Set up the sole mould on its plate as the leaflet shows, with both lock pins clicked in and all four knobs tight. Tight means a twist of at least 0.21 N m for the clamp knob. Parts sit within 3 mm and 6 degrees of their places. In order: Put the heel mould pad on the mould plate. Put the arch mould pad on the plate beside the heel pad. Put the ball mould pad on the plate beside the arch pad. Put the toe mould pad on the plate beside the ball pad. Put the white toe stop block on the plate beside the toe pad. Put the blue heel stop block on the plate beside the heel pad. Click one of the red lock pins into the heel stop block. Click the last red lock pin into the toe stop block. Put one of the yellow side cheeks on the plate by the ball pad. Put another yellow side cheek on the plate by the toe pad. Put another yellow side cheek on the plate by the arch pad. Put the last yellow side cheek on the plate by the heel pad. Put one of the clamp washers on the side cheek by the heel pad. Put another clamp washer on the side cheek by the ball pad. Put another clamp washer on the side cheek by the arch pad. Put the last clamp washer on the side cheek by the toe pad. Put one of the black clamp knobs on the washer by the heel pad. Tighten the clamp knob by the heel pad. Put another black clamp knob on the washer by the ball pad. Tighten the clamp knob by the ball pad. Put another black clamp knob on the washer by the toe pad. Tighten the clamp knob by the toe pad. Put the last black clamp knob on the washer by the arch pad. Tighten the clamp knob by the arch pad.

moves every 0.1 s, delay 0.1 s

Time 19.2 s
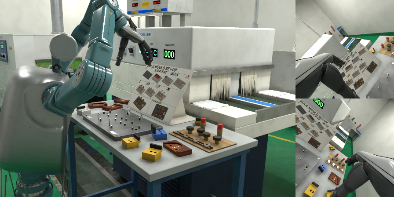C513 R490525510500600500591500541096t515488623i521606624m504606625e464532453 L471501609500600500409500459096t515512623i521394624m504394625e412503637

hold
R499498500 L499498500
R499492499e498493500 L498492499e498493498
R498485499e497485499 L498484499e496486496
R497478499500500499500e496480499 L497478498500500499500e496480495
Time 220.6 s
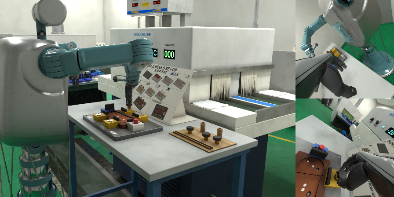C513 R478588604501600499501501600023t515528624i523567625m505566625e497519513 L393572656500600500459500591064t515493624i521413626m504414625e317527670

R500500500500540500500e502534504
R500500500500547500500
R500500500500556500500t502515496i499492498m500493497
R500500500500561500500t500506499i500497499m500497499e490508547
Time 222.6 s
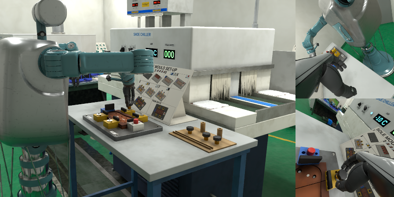C513 R478588604500600499507501600038t515520624i524574625m507574625e497525512 L393572656500600500459500591064t515493624i521413626m504414625e317527670

R501499501501462501500
R501500501501463500500
R501500501500461500500e499514513
R500500500500456500500
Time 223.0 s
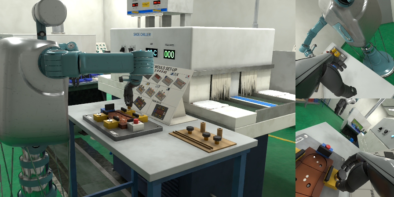C513 R478588604500600499453501588038t515520624i524574625m507574625e497528514 L393572656500600500459500591064t515493624i521413626m504414625e317527670

R500499501500451500500
R500500501500446500500e490513544
R499500501500442500500
R499501501500439500500
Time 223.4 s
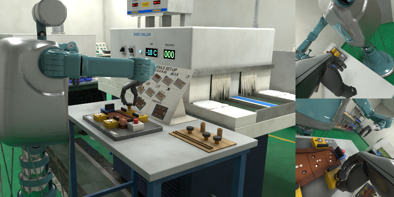C513 R479588605500600500405500531038t515520624i524574625m507574625e493534531 L393572656500600500459500591064t515493624i521413626m504414625e317527670

R499501501500438499500e469497563
R499500500499438499500
R500499500499439498500t500502500i500499500m500498500
R500500500499439498500t500505500i500493500m500495500e465490541
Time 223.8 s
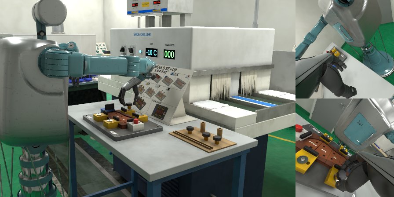C513 R478588605499600501416499445038t515520624i524574625m507573625e478533555 L393572656500600500459500591064t515493624i521413626m504414625e317527670

R500500500500441498500i500491500m500495500e475483528
R501499500499458498500t500504500i500496500m500495500
R501499499499479498500t500504500i500499500m500495500
R501500500500495499500i500501500
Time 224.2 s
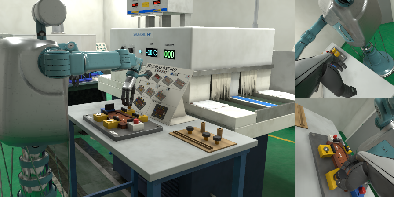C513 R478588605499600500463500407028t515525624i524568625m507567625e471529563 L393572656500600500459500591064t515493624i521413626m504414625e317527670

R501500500500506499500t500502500i500498500m500499500
R501500500500527499500t501509498i499494499m500496498
R501501500500547500500t502516496i499491498m499493497
R502501499500558500500t502518494i499491497m499492496
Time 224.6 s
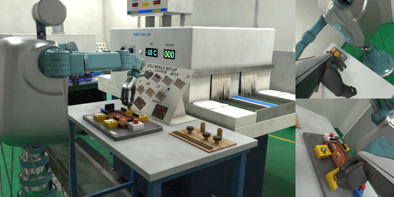C513 R478588605500600500433500426024t515527624i524567625m506566625e474531560 L393572656500600500459500591064t515493624i521413626m504414625e317527670

R502500499500561500500t503519494i499489497m499490496
R501500499500562500500t503518495m500491497e538503446
R501500499500562501500
R501500499501562501500e529498437
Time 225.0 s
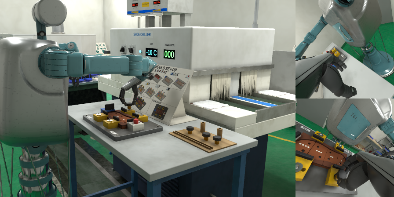C513 R478588605501600499400501506023t514528624i524566625m506565625e489532539 L393572656500600500459500591064t515493624i521413626m504414625e317527670

R501500499501561500500
R500500498501557500500e515487447
R500500498501552501500
R500500499501547501500e504473473
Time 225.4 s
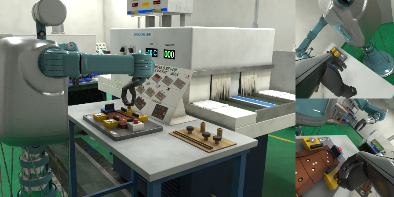C513 R478588605501600499437501578023t514528624i525566625m506565625e496528518 L393572656500600500459500591064t515493624i521413626m504414625e317527670

R500500499501540500500
R499500499501535500500t504518495
R499500498500533500500e499484495
R498501498500534500500e501506496
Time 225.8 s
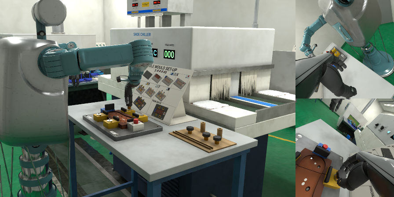C513 R478588605500600500487500599023t514528624i525566625m506565625e496517514 L393572656500600500459500591064t515493624i521413626m504414625e317527670

R498501499500537500500e503525497
R499500500500539500500e502534503
R499500500500545500500
R499500500500554500500t505517495
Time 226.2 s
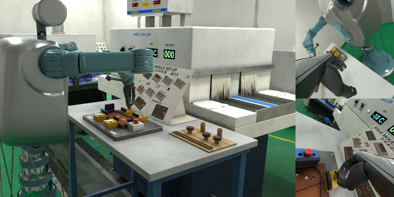C513 R478588604499600499543501590023t515528624i525566625m506565625e497527516 L393571656500600500459500591064t515493624i521413626m504414625e317527670

R498500500500560499500t502508498i499495499m500496499
R499500501500561499500t499500500i500501500m500501500e486509552
R498500501500545499500t499499500
R498500500499522499500t500499500i500502500m500502500
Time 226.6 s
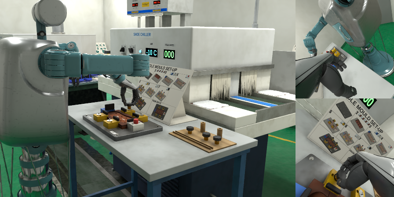C513 R478588605500600501595500532026t513526624i525567625m506567625e492531533 L393572656500600500459500591064t515493624i521413626m504414625e317527670

Rt501499500i500503500m500502500
Rt501497500i500504500m500503500
Rt501494500i500506500m500506500
R500500500t501495500i499504500
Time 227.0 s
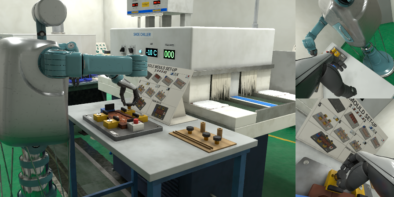C513 R478588604500600500596500527033t514523624i525571625m506570625e491532535 L393572656500600500459500591064t515493624i521413626m504414625e317527670

R500500500500499500500
R501500500500482500500
R501500500500458500500e513492463
R501500499500444500500
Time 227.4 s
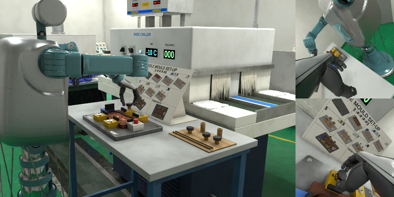C513 R478588605500600499585500553038t515520624i524574625m506574625e494530529 L393572656500600500459500591064t515493624i521413626m504414625e317527670

R500500499500439501500e511491451
R500499500501444501500e506487462
R501499500501452500500
R501500499501457500500
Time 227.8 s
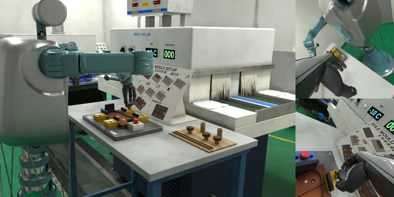C513 R478588604501600499522501598038t515520624i524574625m506574625e497526513 L393571656500600500459500591064t515493624i521413626m504414625e317527670

R501500500501460501500
R501499501501462501500
R501499501500463500500e500505506
R500500501500461500500
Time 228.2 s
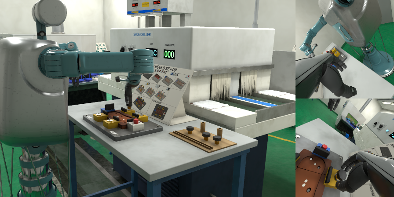C513 R478588604500600499466501594038t515520624i524574625m506574625e497526513 L393572656500600500459500591064t515493624i521413626m504414625e317527670

R500500501500456500500
R500500500500452501500e494517531
R500500500500446500500
R500500501500441500500
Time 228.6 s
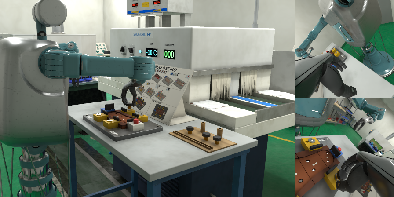C513 R479588604500600500414500551039t515520624i524574625m506574625e494533525 L393571656500600500459500591064t515493624i521413626m504414625e317527670

R499501501500439500500e477502562
R499500501500439499500t500503500i500498500m500498500
R500500501500439498500t500505500i500495500m500495500
R500500500499441499500m500495500
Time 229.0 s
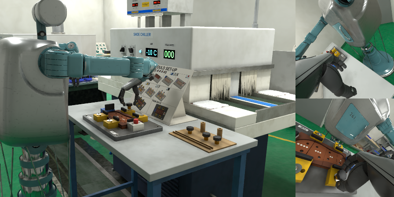C513 R478588605499600501406500465035t515522624i524572625m506572625e482534550 L393572656500600500459500591064t515493624i521413626m504414625e317527670

R500499500499458499500t500504500i500495500m500495500
R500499500499479498500t500504500i500495500m500495500
R501500499499495498500t500501500i500499500m500499500
R501501500499506498500t501507498i500497499m500497498e502497498
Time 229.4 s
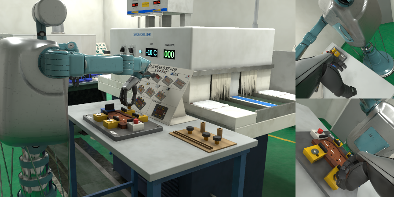C513 R478588605499600500426499432027t515525624i524567626m506567625e475533558 L393572656500600500459500591064t515493624i521413626m504414625e317527670

R501501500500526499500t502515496i499494498m500494497
R501501499500547499500t502519495i499491498m500492497
R501500499500559500500e536504448
R501500499500562500500i499490498m499492498
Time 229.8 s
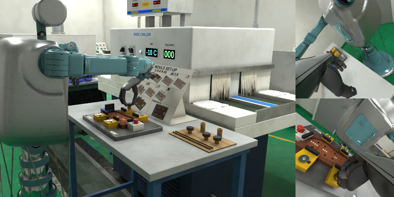C513 R478588605501600500401501483023t514528624i524567625m507566624e486534546 L393572656500600500459500591064t515493624i521413626m504414625e317527670

R501500499500562501500t504517495e528499437
R501500499501561501500
R500500499501557500500
R500500499501553500500e510480458
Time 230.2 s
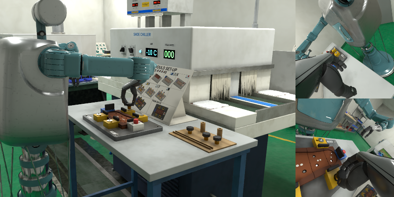C513 R478588605501600499424501564023t514528624i524566625m506565625e495532522 L393572656500600500459500591064t515493624i521413626m504414625e317527670

R500500499501548501500
R500500499501541501500e502471481
R499500499501536500500
R499500499500534500500e499485496
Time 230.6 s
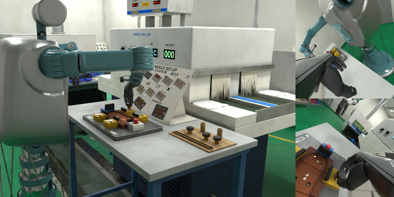C513 R478588605500600500476500597023t515528624i525566625m506565625e497521514 L393572656500600500459500591064t515493624i521413626m504414625e317527670

R498501499500535500500e501510496
R498501499500538500500e502529498
R499500500500541500500e500538505
R499500500500548500500
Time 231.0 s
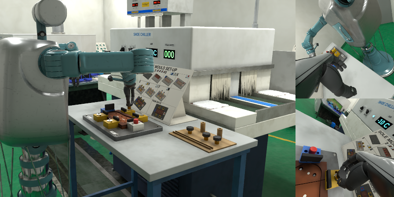C513 R478588604499600499529501596023t514528624i525566626m506565625e497529513 L393572656500600500459500591064t515493624i521413626m504414625e317527670

R499500500500556499500t503514496i498491497m500493497
R499501501500561499500t501506499i499496499m500497499
R499500501500561499500t499500500i500501500m500501500
R499500500500542499500t500499500
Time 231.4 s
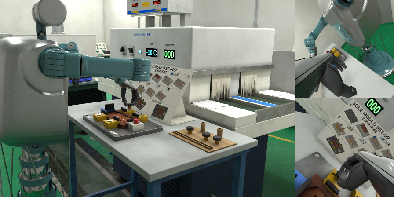C513 R478588604499600500591501542024t514526624i524567625m506566625e493536530 L393572656500600500459500591064t515493624i521413626m504414625e317527670

R499500500500518499500t500499500i500502500m500502500
Rt501498500i500502500m500502500
Rt501496500i500505500m500505500
Rt501494500i500506500m500506500
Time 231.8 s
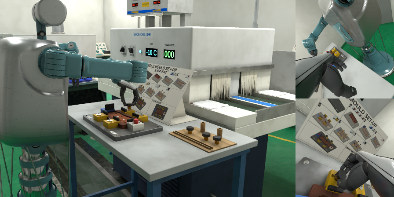C513 R478588604500600500596500527030t514524624i524570626m506569625e491537534 L393572656500600500459500591064t515493624i521413626m504414625e317527670

Rt501496500
R500500500500498500500i499502500m501502500
R500500500500480500500t501499500e507493484
R501500500500456500500
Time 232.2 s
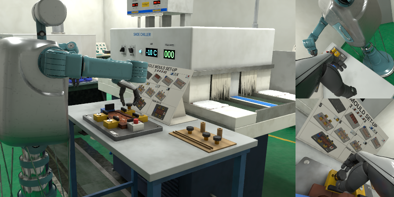C513 R478589605500600500593500538038t515521624i524574626m506573625e492536532 L393572656500600500459500591064t515493624i521413626m504414625e317527670

R501500499500443500500
R501499499500439500500e510490452
R500499500500444500500
R501499500501452500500e503484477
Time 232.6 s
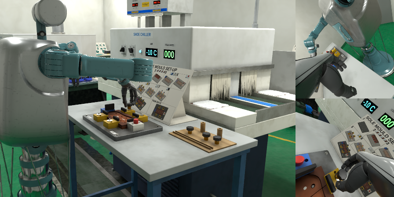C513 R478589604501600499535501594038t515520624i524574626m507573625e497532514 L393571656500600500459500591064t515493624i521413626m504414625e317527670

R501500500501456501500
R501499501501459501500
R501498501501460501500
R501499501501460501500
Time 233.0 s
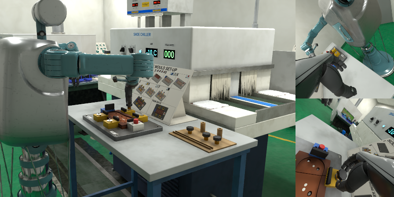C513 R478589604500600499475501597038t515520624i524574626m507573625e497529512 L393572656500600500459500591064t515493624i521413626m504414625e317527670

R501500501501457500500e498512518
R500500501500454500500
R500499501500450500500
R499500501500444500500
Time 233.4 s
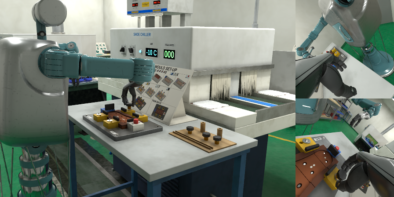C513 R479588605500600500421500561038t515520624i524574626m507573625e495535522 L393572656500600500459500591064t515493624i521413626m504414625e317527670

R499501501500440500500e481501558
R499501501500439500500
R500500501500439499500t500504500i500495500m500496500
R500500500500438498500t500509500
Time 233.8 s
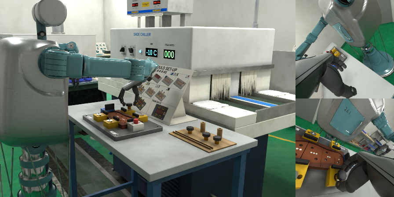C513 R478589605499600501402499478037t515520624i524573626m507573625e485536547 L393572656500600500459500591064t515493624i521413626m504414625e317527670

R500499500499446498500t500504500i500494500m500496500
R500499500499467498500t500503500i500494500m500496500
R500500500499487498500t500498500i500495500m500496500e492494510
R501500499499499498500i500499500m500496500
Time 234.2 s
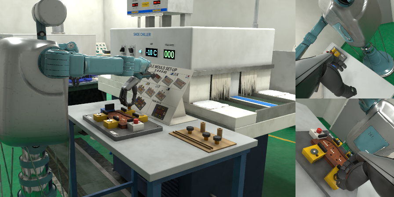C513 R478588605499600500426500432027t515524624i524567626m507567625e475534558 L393572656500600500459500591064t515493624i521413626m504414625e317527670

R502500500499513499500t500505499i500497499m500499500
R502501500500535499500t501511498i499495498m500498499
R502501500500553500500t501512497i499494498m499497498
R501500499500560500500t501512497i499493498m499495498e535505443
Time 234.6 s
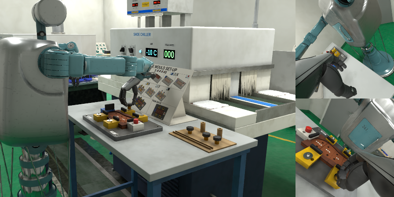C513 R478589605501600500405500470025t515527624i524567625m507567625e483535549 L393572656500600500459500591064t515493624i521413626m504414625e317527670

R501500499500562500500t502512497i499491498m499494498
R500500499501562500500t502514497m500493498e527500436
R500500499501560501500t503516496i498490497m500492497
R501500499501556501500e513489451
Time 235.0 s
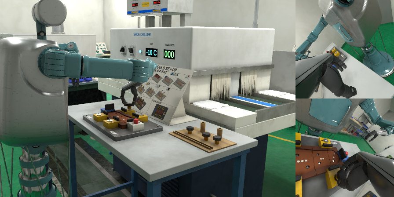C513 R478589605501600499416501555023t514528624i524566625m506566625e495535524 L393572656500600500459500591064t515493624i521413626m504414625e317527670

R501500500501551501500e508479462
R500500500501546500500
R500500499501541500500
R500500499501538500500e501486489
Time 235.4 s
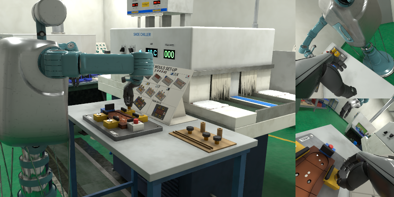C513 R478589605501600499470501595023t515528624i524566625m506566624e497526513 L393572656500600500459500591064t515493624i521413626m504414625e317527670

R499500499500538500500e501506493
R499500499500541500500e500528498
R500500500501545500500e497541506
R500500500501552500500
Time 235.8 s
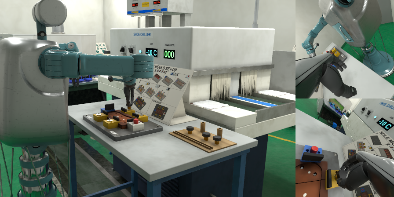C513 R478589604500600499528501596023t515528624i524567625m506566624e497534513 L393571656500600500459500591064t515493624i521413626m504414625e317527670

R500500500500558500500t502513496i499491498m500494498
R500500500500561500500t500506499i500496499m500497499
R500500500500560499500t499500500i500501500m500501500
R499500500500541499500t500499500
